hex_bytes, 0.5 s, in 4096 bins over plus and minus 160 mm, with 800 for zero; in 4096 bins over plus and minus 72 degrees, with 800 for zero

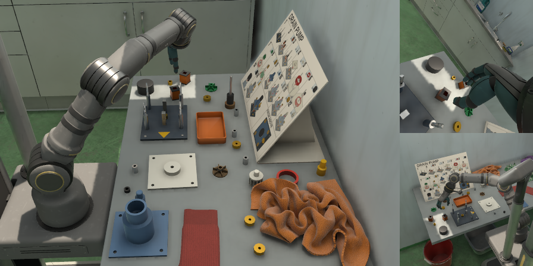R -88 679 1169, 0 100 0, -20 0 98, 42, tips 13 12 104, 18 66 105, 3 67 105. Base. Camera 809, -1 63 77, 100 1 0

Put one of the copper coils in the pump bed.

805821A2980780477D7B1800800800800800800800800800800800800
